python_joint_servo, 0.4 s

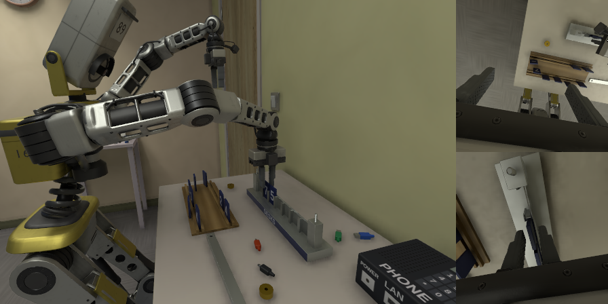R joints 102 5 -125 51 -58 73 -55, 576 -75 81, 0 0 -100, 100 3 0, 22. L joints 142 19 -126 59 -42 105 -150, 480 180 411, 0 0 -100, 0 -100 0, 110. Torso joints 360. Base. Camera 278 -754 392, 23 94 -26, 97 -25 -4
right.servo_j([1.778, 0.085, -2.180, 0.885, -1.013, 1.270, -0.956])
right.gripper.move(0.022)
left.servo_j([2.481, 0.337, -2.207, 1.030, -0.734, 1.824, -2.622])
left.gripper.move(0.110)
torso.move(0.360)
base.move(0.000, 0.000, 0.000)

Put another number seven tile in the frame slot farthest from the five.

right.servo_j([1.841, 0.107, -2.160, 0.935, -1.004, 1.309, -0.931])
left.servo_j([2.482, 0.338, -2.207, 1.032, -0.733, 1.823, -2.621])
